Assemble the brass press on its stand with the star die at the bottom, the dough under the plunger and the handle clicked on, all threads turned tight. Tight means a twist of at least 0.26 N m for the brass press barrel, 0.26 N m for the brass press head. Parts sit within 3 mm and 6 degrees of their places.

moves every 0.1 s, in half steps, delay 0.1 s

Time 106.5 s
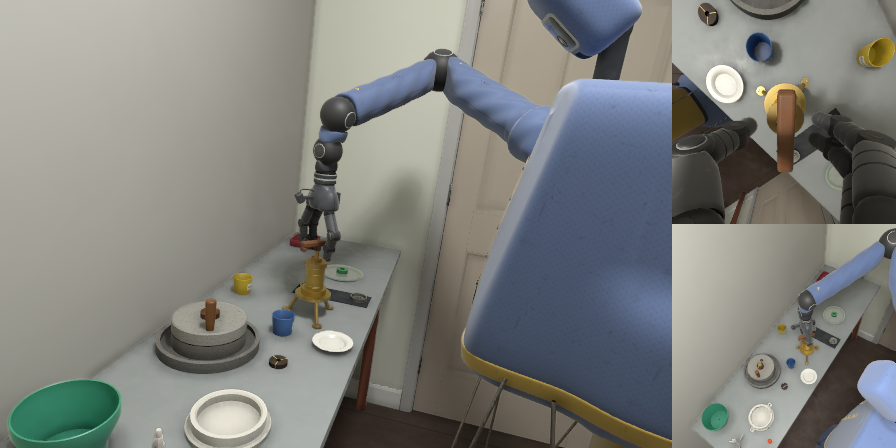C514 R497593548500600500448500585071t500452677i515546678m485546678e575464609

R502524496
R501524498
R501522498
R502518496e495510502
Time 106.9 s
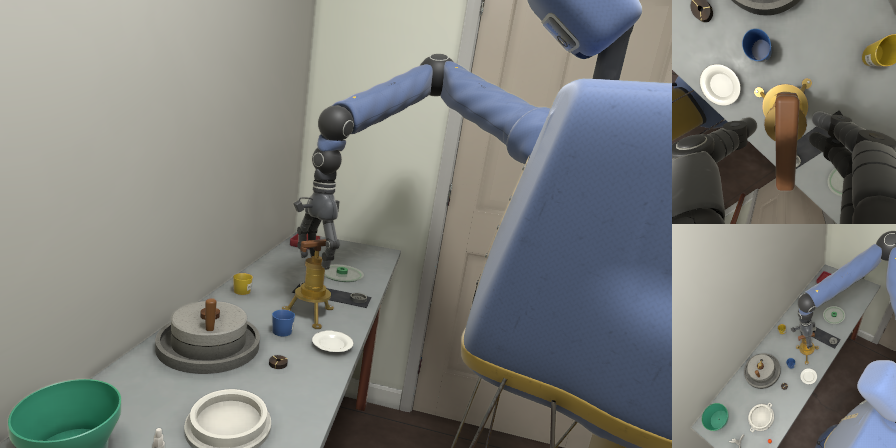C514 R497599548500600500448500585071t500452677i515546678m485546678e573468610

R502516496
hold
hold
hold
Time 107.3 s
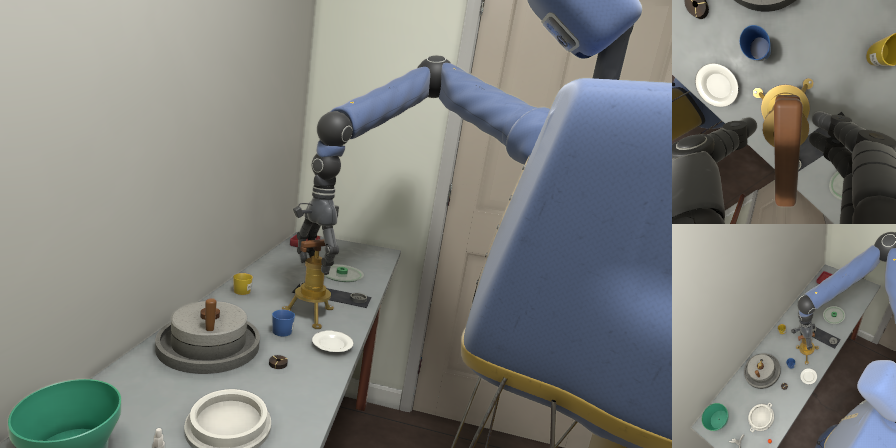C514 R497601548500600500448500585071t500452677i515546678m485546678e572468610

hold
Rt500504500i500496500m500496500
Rt500505500i500495500m500495500
Rt500505500m500495500
Rt500505500i500495500m500495500
Rt500505500i500495500m500495500
Rt500505500i500495500m500495500
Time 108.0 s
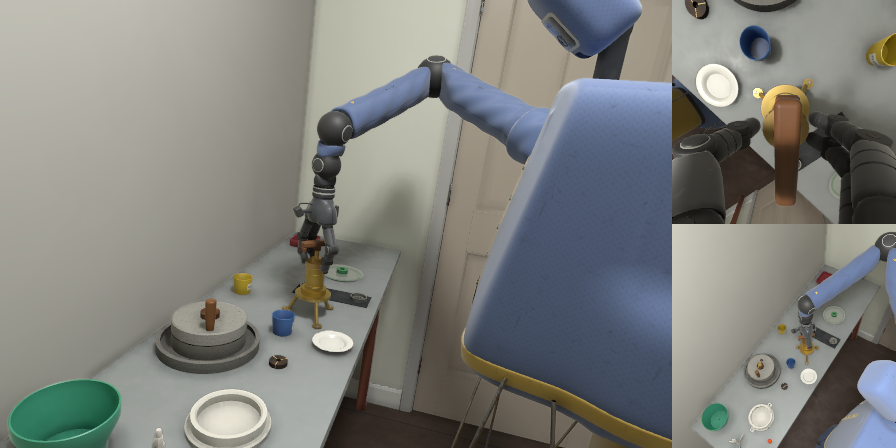C514 R497601548500600500448500585061t500457677i515541678m485541678e572468610

Rt500505500i500495500m500495500
Rt500506500i500500501m500499500
Rt500505499i500496500m500496499
Rt500517495i500487497m500486497
Rt500528490i500477494m500476494
Rt500532488i500474492m500474492
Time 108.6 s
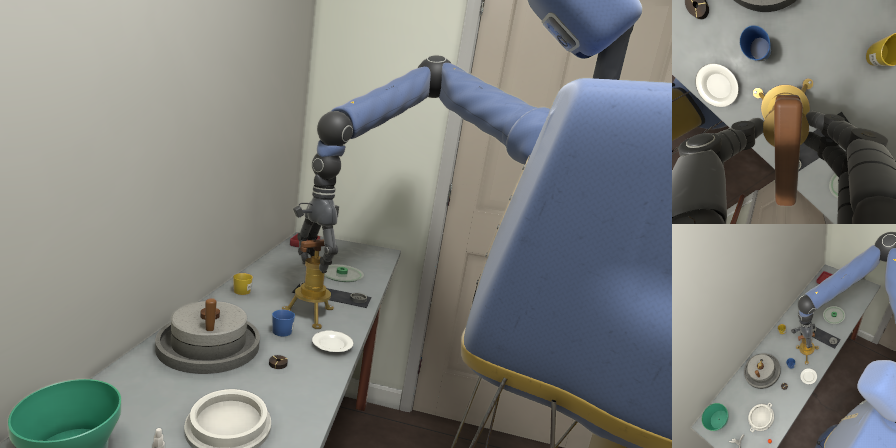C514 R497601548500600500448500585050t500464676i515537678m485536678e572468610

R501498498500504500500t500532488i500473492m500473492
R501498498500524500500
R499500497500548500500i500474493
R499500497500574500500
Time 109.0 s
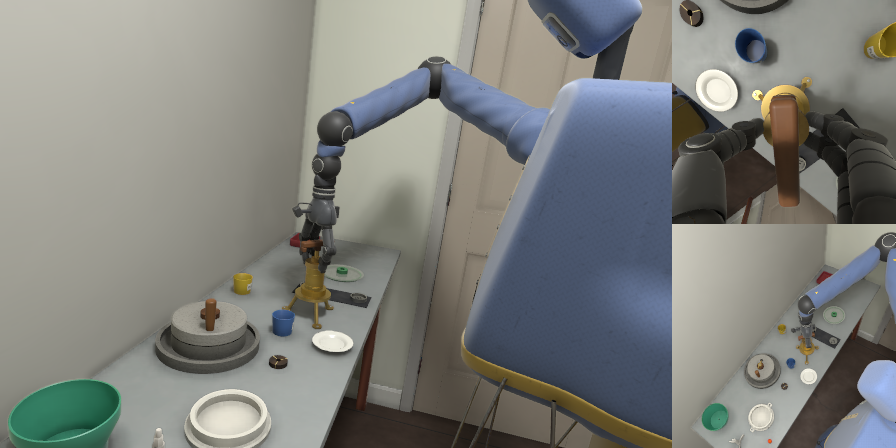C514 R497601548500600500464500593049t500465676i515536678m485536678e572470611

R499500497500590500500e503518508
R499500497501598498500
R499500497501598498500
R501500498500598500500e505522509
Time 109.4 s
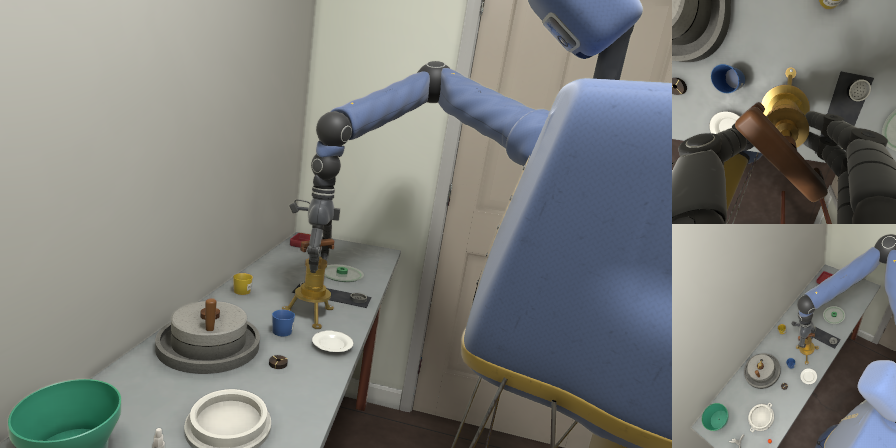C514 R496602548500600500532500595049t500465676i515536678m485536678e572473612

R501500498500598500500
R501500498500598500500
R501500498500598500500e503520508
R501498498501598498500
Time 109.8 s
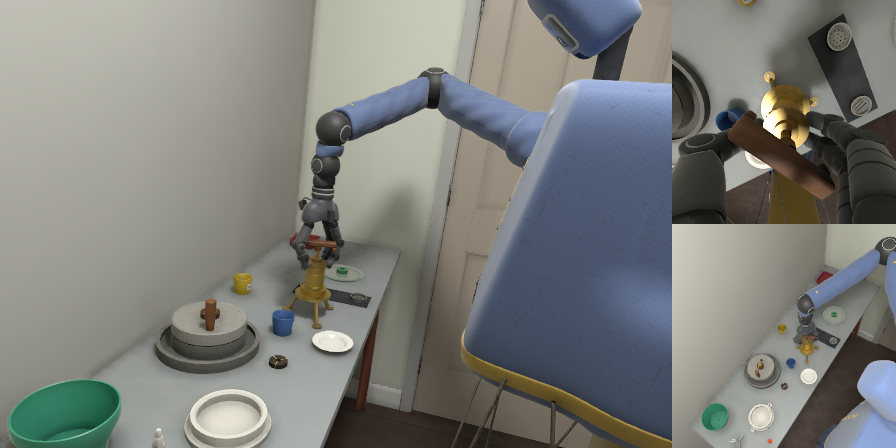C514 R496602548500600499582501558049t500465676i515536678m485536678e573476613

R501500498501598498500
R503500499500598500500e504520506
R503498499500598500500
R503500497501598498500
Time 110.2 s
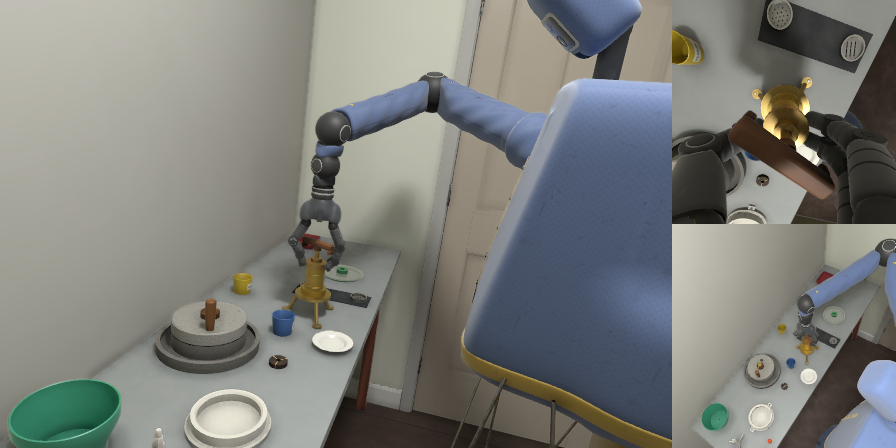C514 R496602549500600500599500489049t500465676i515536678m485536678e573479614

R503500497501598498500e503520508
R503498497500598500500
R503498497500598500500e506518507
R503500497501598498500
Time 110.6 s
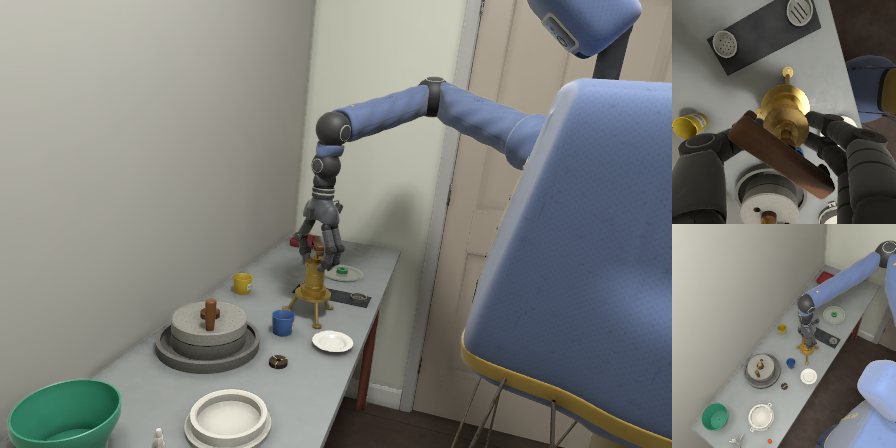C514 R496602549499600500567500426049t500464676i515536678m485536678e574483616

R503498497501598498500e502516505
R502498496500598500500
R504500495500600500500e504518506
R504498495498598499500
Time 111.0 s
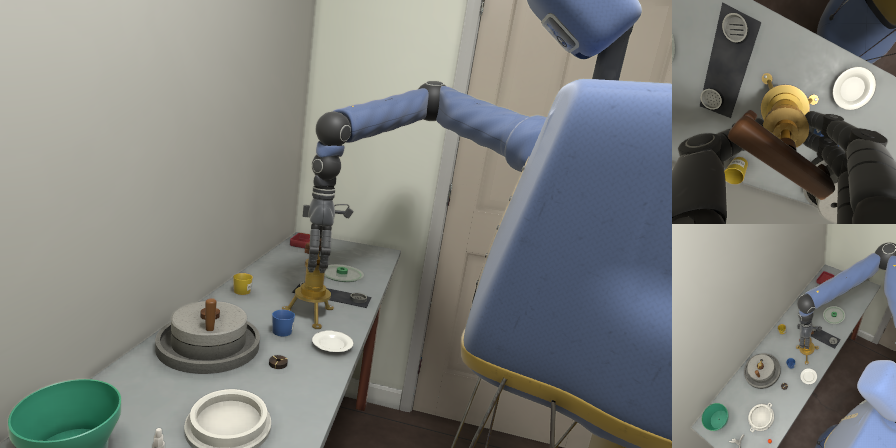C514 R497602549500600500491500400049t500465676i515536678m485536678e574486617

R502498494498598499500e506518507
R502498494500594500500
R502498494500592500500e501494498
R502498494500592500500e500476494
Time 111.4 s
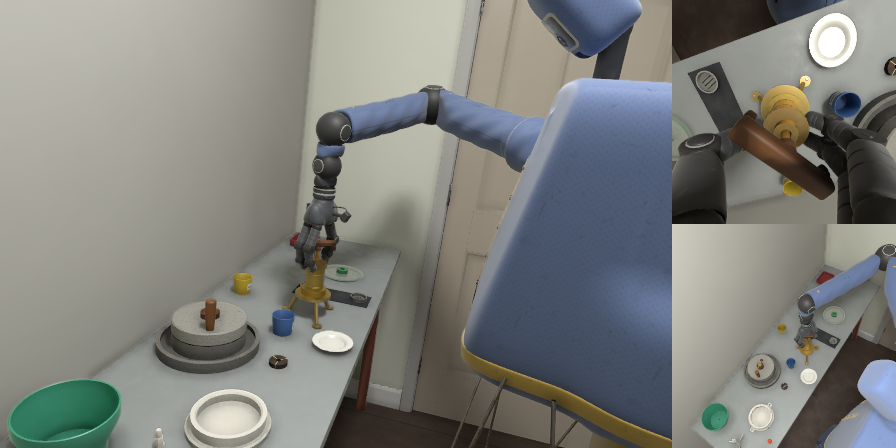C514 R497602549500600500429500430049t500465676i515536678m485536678e574487617

R500498494500594500500
R500498494500598500500e501510503
R500498496498600499500
R500498496500594500500e503504503
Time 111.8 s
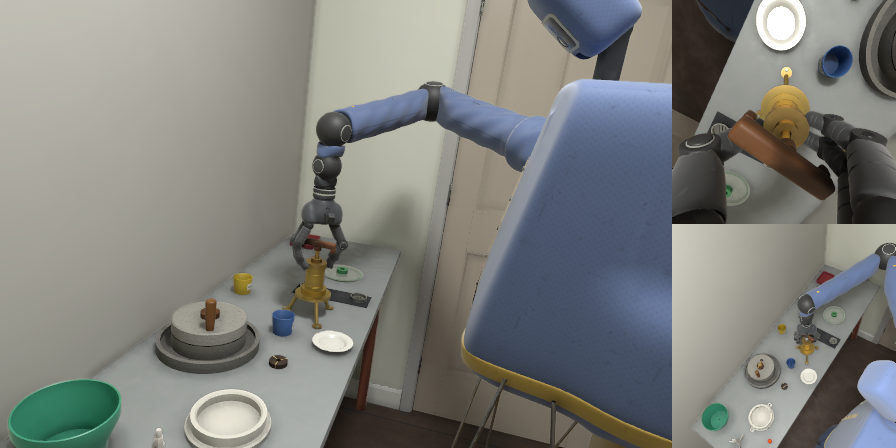C514 R497602549500600500401500485049t500465676i515536678m485536678e574486616

R500498496500578500500e499464491
R500498496500558500500e498440484
R500498496500530500500
R502498496500510500500
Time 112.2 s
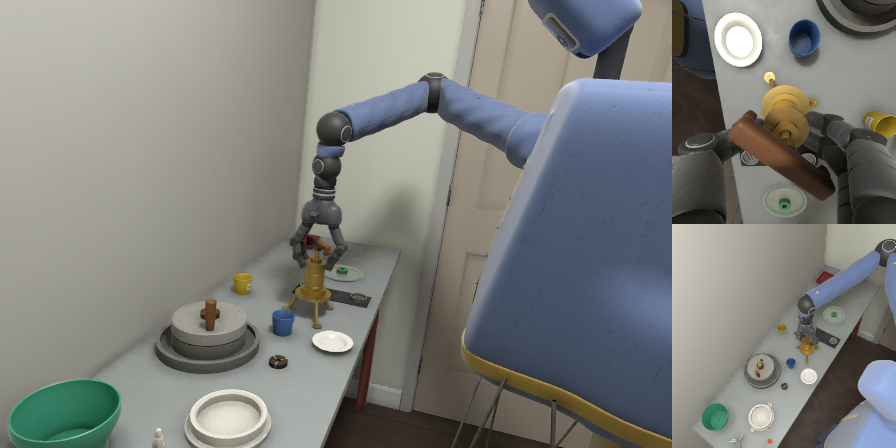C514 R497602548500600500407500536049t500465676i515536678m485536678e573478614

hold
hold
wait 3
R502500496
hold
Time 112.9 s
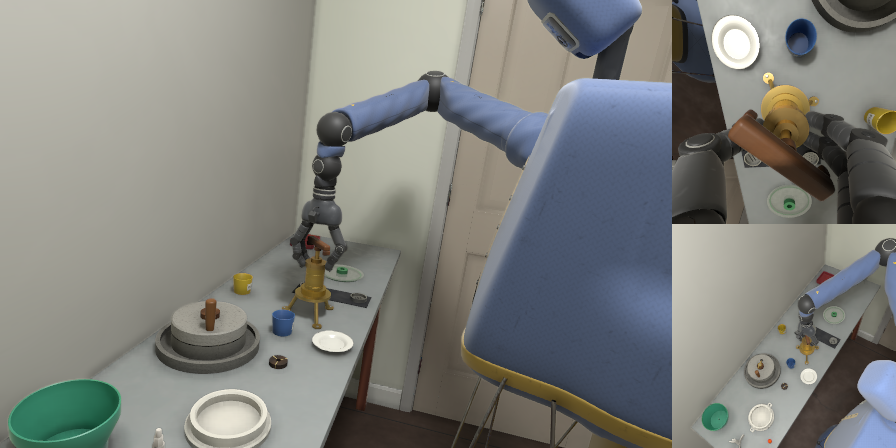C514 R497602548500600500407500537049t500465676i515536678m485536678e573479614

hold
Rt500521494i500482496m500483496
R502500496500498500500t500505499i500496499m500496499
R502500496500496500500t500499500i500501500m500501500
R502500496500492500500t500498500i500502500m500502500
R501500498500476500500t500497500i500503500m500503500e501494498
R501500498500454500500t500495500i500504500m500504500
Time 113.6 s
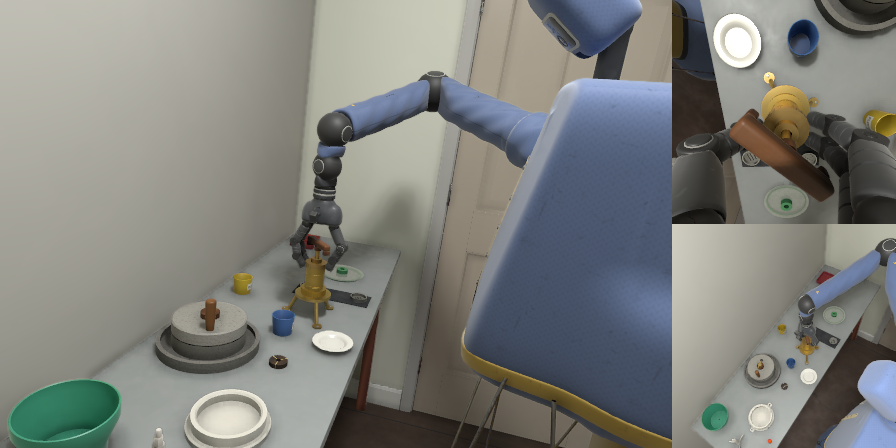C514 R497602549500600500404500529055t500462676i515539678m485539678e573478614

R501498498500430500500t500495500i500504500m500504500
R501496498500412500500i500502500m500502500e500488496
R501496498500404500500
R501496498502402501500i500499500
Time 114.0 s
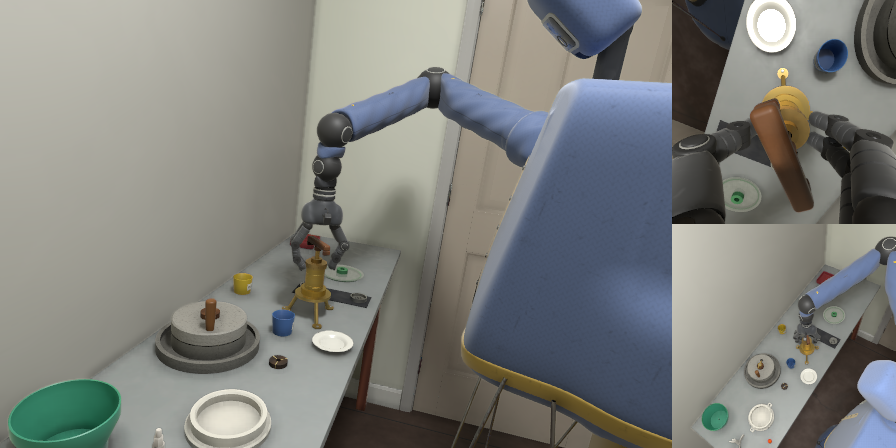C514 R497602549500600500405500470062t500457676i515542678m485542678e573475613

R501498498500402500500e500486496
R498498499500402500500
R498498499500404500500e500486496
R499498497499404502500
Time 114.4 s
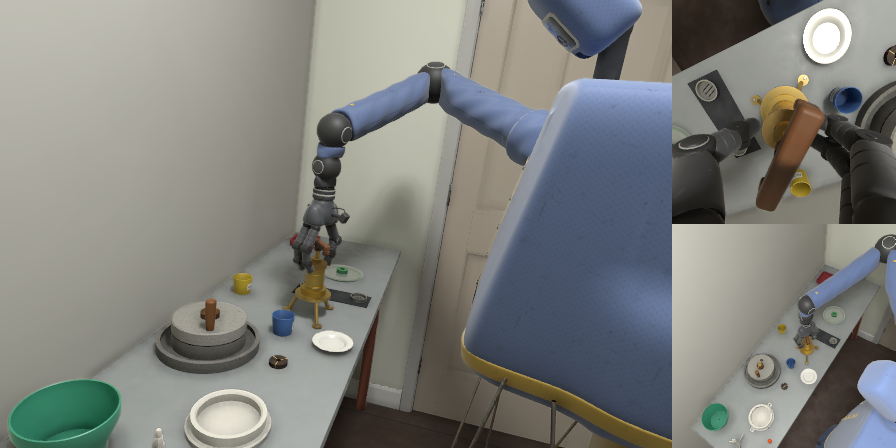C514 R497602549500600500449500414062t500457676i515542678m485542678e572472611

R501496498499402502500e502484494
R501496498500402500500
R499496497500402500500
R499498497500402500500e498488495
